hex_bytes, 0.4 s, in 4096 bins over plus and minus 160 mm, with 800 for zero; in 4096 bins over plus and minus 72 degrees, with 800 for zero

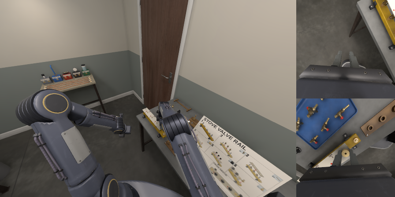R 111 701 505, -1 100 -1, -3 -1 -100, 24. L -171 666 417, 0 93 36, 100 0 0, 24. Base. Head 15 39. Camera 798, 0 63 78, 100 0 0

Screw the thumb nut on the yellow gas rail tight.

8007FC8018057FFC2ECF5800800800800800800C90800800800800800
